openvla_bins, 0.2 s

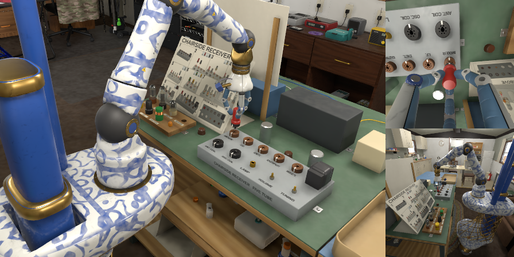R 153 -56 1264, -2 87 49, -12 -49 86, 20, tips 0 -19 146, 16 9 146, -15 9 146. Base. Camera 1528, 3 -86 -51

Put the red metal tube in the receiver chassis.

127 134 130 128 129 128 10 128 128 128 128 128 128 128 128 128 128 128 128
